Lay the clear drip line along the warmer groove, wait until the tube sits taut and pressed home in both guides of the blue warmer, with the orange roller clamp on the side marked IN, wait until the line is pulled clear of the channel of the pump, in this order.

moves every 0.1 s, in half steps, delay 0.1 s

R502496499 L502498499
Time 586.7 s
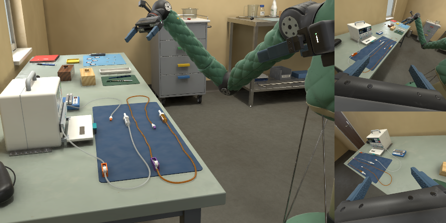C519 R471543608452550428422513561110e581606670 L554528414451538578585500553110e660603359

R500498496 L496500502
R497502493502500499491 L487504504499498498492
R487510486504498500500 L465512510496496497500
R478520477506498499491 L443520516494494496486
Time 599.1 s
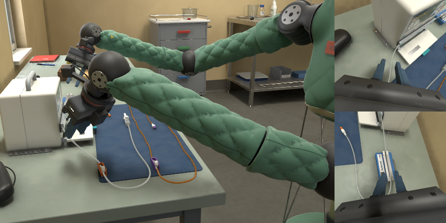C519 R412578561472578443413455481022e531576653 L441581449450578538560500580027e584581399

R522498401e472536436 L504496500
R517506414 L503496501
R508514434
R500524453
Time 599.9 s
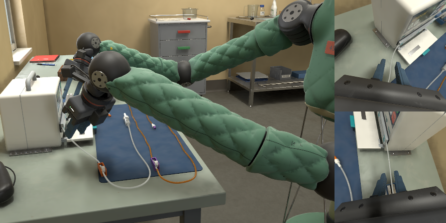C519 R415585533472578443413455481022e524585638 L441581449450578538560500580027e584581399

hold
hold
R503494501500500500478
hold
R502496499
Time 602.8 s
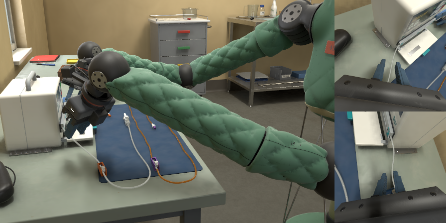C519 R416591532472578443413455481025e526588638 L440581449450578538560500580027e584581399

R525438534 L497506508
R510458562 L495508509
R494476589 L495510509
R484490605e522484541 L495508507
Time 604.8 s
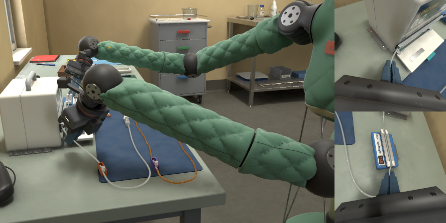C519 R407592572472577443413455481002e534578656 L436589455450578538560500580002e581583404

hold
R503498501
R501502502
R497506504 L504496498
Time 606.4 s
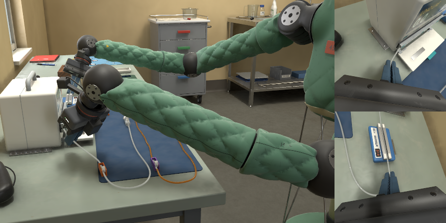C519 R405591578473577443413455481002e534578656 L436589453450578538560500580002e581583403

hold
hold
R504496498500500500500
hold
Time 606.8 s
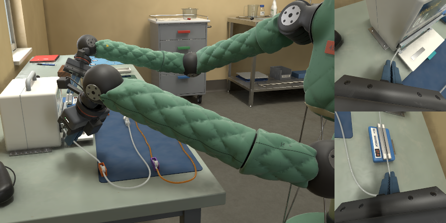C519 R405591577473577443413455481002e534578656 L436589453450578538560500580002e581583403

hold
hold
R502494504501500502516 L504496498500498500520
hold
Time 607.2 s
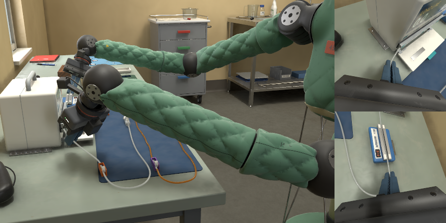C519 R405591577473577442413455481002e534578656 L436589453450578538560500580002e581583403

hold
R503496501
R504496498500500500503
R507488501
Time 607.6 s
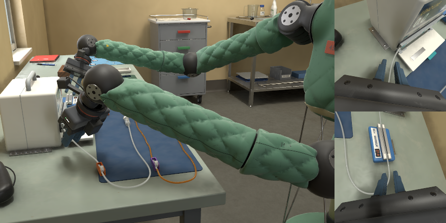C519 R405591577472577443413455481021e534578656 L436589453449578537559500580022e582583403

R512476506500502500510
R521456508
R531440505501500502505
R533440491
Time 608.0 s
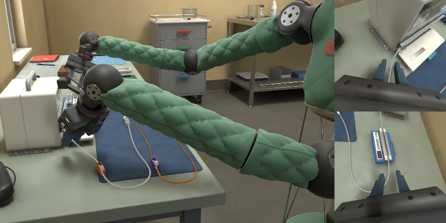C519 R409584579472577443413455482036e536574660 L436589453449578537559500580022e582583403

R529456468
R524476440
R519488424499500498504e472528456 L502498499
R515494429e473530453
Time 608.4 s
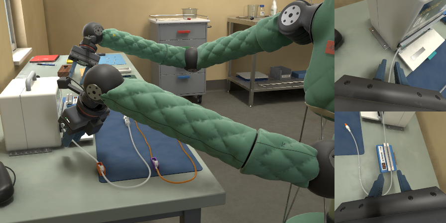C519 R413578568472577443413455481040e534574658 L436589453449578537559500580022e582583403

R514496445e479524461
R509492472
hold
L502496499
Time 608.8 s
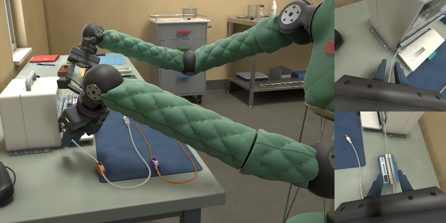C519 R415578561472577443413455481040e532576655 L436589453449578537559500580022e582583403

hold
hold
R503496501
R505496496501500502497
R507496481
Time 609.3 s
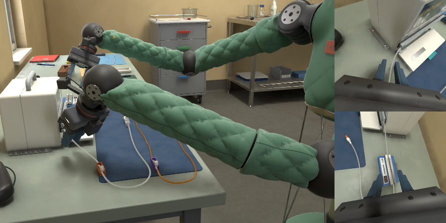C519 R415578560472577443413455481040e532576655 L436589453449578537559500581022e582582403

R508498461500500500500 L504496498
R513498434500500500496
R517500414500500500494
R518500403e468534433
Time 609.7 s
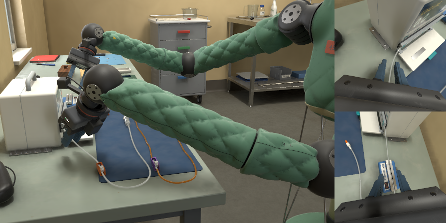C519 R416578553472577443413455481035e530578651 L436589453449578537559500581022e582583403

R518498403500500500496e469534431
R520498402e468532429
R514502413
R508512428 L503496501
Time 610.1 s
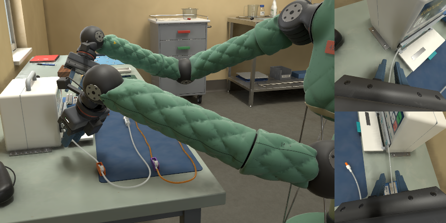C519 R419579533472577443413455481027e524583640 L436589453450578537559500580022e582583403

R499520447
R492530469
R489532481
R491526486
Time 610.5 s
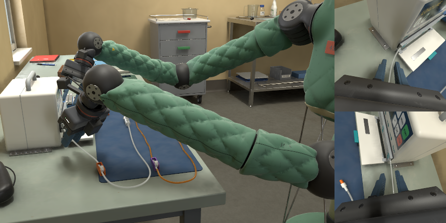C519 R418585521473578443413455481027e521587631 L436589453449578537559500581022e582583403

R494514492
R498504496
hold
hold
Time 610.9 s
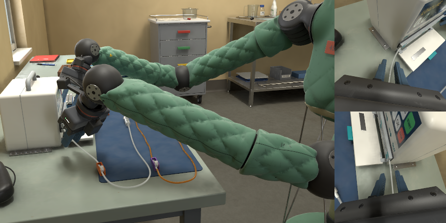C519 R417588519472577443413455481027e521588630 L436589453449578537559500581022e582583403

L504496498
R502494499500500500473 L504496498500500500478
hold
hold
hold
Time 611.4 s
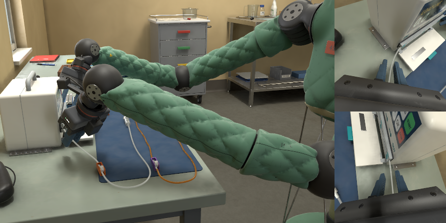C519 R417588519473577443413455481008e521588629 L436589453450578537559500580002e582583403

R503496501
hold
R504498500 L504496500
R510498502 L514496502
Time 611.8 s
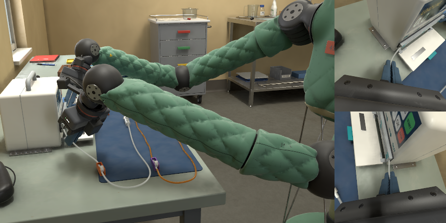C519 R417588519473577443413455481002e521588629 L436589453450578537559500580002e582583403

R518500505 L525498506
R521502508 L532498507
R524504508 L536498505
R524506508 L537498504
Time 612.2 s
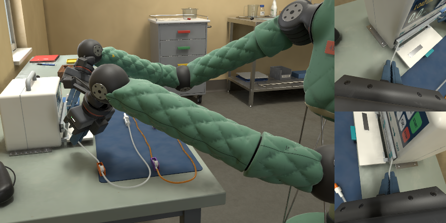C519 R419589520472577443413455481002e522588632 L440589454449578537559500581002e584585401

R523506511 L537498507
R523506511 L537500507
R518504509e510512502 L537504509
R512500506e504512494 L541510516
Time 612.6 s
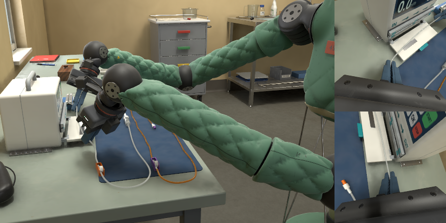C519 R424591522472577443413455481002e525589636 L447589456449578537559500581002e588588398

L539514521
L536516520
L528510518
L518504509
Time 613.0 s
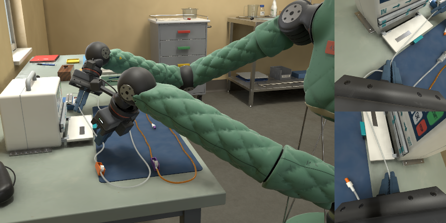C519 R425591523473577443413455481002e526590637 L455593460449578537559500581002e594594396

Le495508513
hold
hold
R504496498500500500518 L503496501500500500518
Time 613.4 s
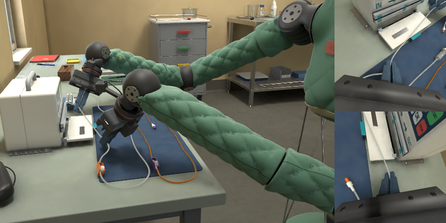C519 R425591523473577443413455481002e526590637 L456593461450578537559500580002e594595397

L503496501
hold
hold
hold
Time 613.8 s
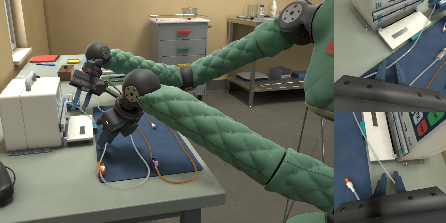C519 R425591522473577443413455481020e526590637 L456593461450578537559500580020e594595397

hold
hold
hold
hold
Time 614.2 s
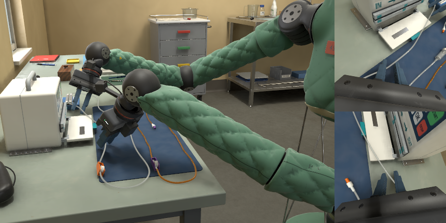C519 R425591522473577443413455481020e526590637 L456593461450578537559500580020e594595397

hold
hold
hold
hold
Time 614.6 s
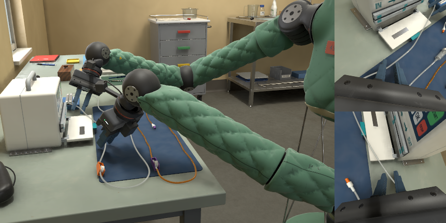C519 R425591522473577443413455481020e526590637 L456593461450578537559500580020e594595397

hold
hold
hold
hold
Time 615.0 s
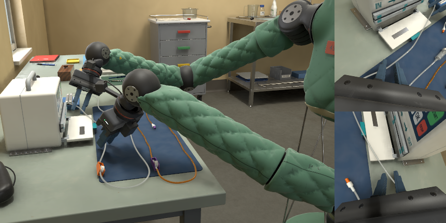C519 R425591522473577443413455481020e526590637 L456593461450578537559500580020e594595397

hold
hold
hold
hold
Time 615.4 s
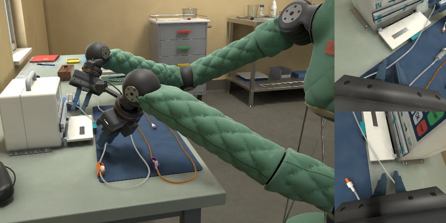C519 R425591522473577443413455481020e526590637 L456593461450578537559500580020e594595397

hold
hold
hold
hold
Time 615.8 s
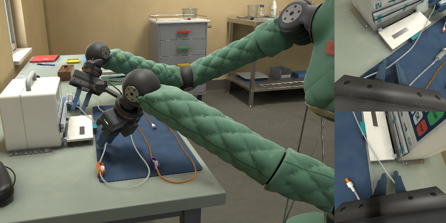C519 R425591522473577443413455481020e526590637 L456593461450578537559500580020e594595397

hold
hold
hold
hold
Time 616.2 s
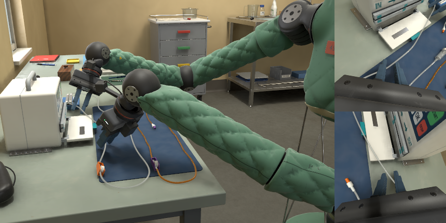C519 R425591522473577443413455481020e526590637 L456593461450578537559500580020e594595397

hold
hold
hold
hold
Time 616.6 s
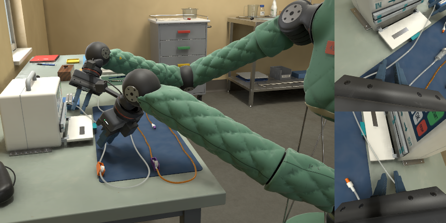C519 R425591522473577443413455481020e526590637 L456593461450578537559500580020e594595397

hold
hold
hold
hold
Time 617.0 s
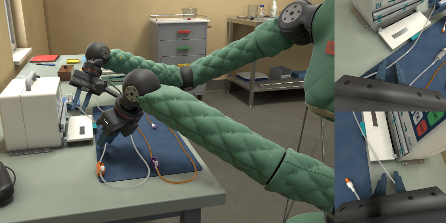C519 R425591522473577443413455481020e526590637 L456593461450578537559500580020e594595397

hold
hold
hold
hold
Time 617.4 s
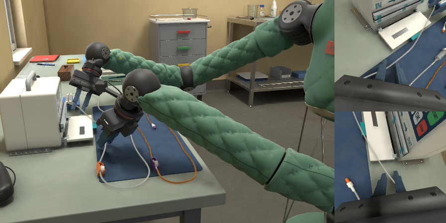C519 R425591522473577443413455481020e526590637 L456593461450578537559500580020e594595397

hold
hold
hold
hold
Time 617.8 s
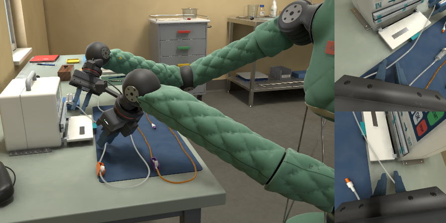C519 R425591522473577443413455481020e526590637 L456593461450578537559500580020e594595397

hold
hold
hold
hold
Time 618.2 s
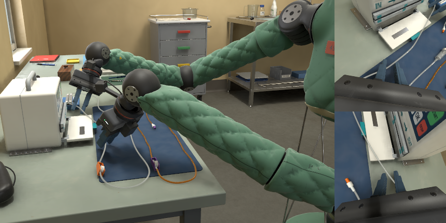C519 R425591522473577443413455481020e526590637 L456593461450578537559500580020e594595397

hold
R503494501 L504494498
R505488506 L505490497
R509478514 L507482497
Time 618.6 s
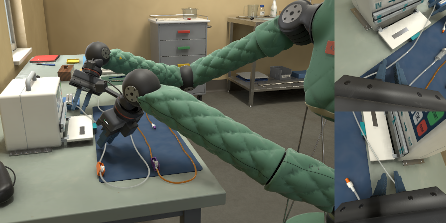C519 R425591522473577443413455481020e526590637 L456593461450578537559500580020e594595397

R513466523 L510472493
R513456532500500500503 L514462491
R509450542 L517458490
R500450555498500496515 L517456490500500500508
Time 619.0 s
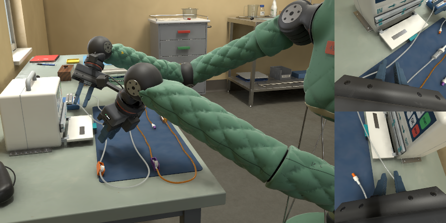C519 R427586527473577443413455481020e527586641 L458588460450578537559500581020e594593395

R486454569497498495500 L518450487
R474456581497498493511e501480515 L521444483501500502522
R470456585497498493500 L524440482
R471456587497498493510 L526436481500500500513
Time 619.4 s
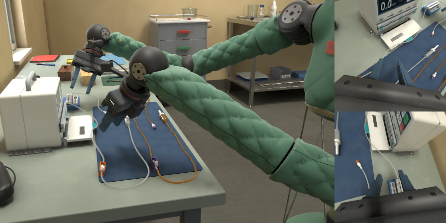C519 R424577541476577442411458481046e528580648 L461579457449578537559500581042e594589391

R472458584497498493500 L527434483e493478490
R474462575498498492504 L525442483500502500505
R481472553499500494500 L519456489
R490480534498500496500 L511472490
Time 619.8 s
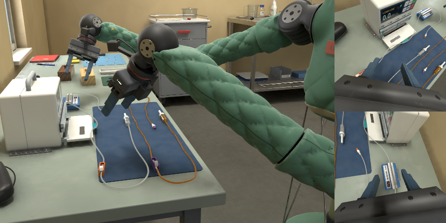C519 R417568560482577439409463481060e528573652 L467565453449578538560500580060e595584387

R497488517 L507486497
hold
hold
L502496499
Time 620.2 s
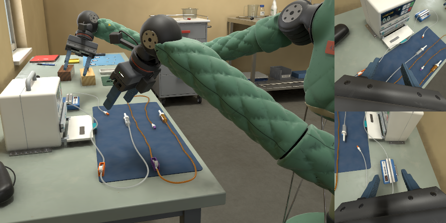C519 R416567563482577439409464481060e528572653 L468563453449578538560500580060e595583386

R502496499
hold
hold
hold
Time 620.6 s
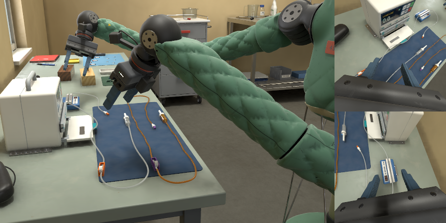C519 R415567563482577439409464481060e528572653 L468563453449578538560500580060e595583386

hold
hold
hold
hold
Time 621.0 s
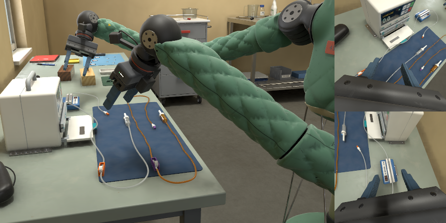C519 R415567563482577439409464481060e528572653 L468563453449578538560500580060e595583386

hold
hold
hold
hold
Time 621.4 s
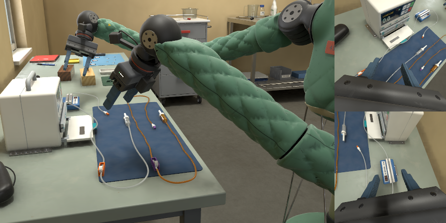C519 R415567563482577439409464481060e528572653 L468563453449578538560500580060e595583386

hold
hold
hold
hold
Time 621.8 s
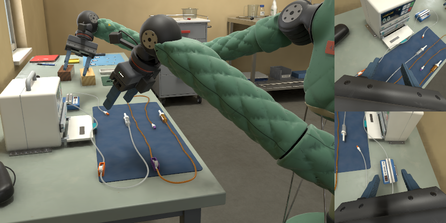C519 R415567563482577439409464481060e528572653 L468563453449578538560500580060e595583386

done
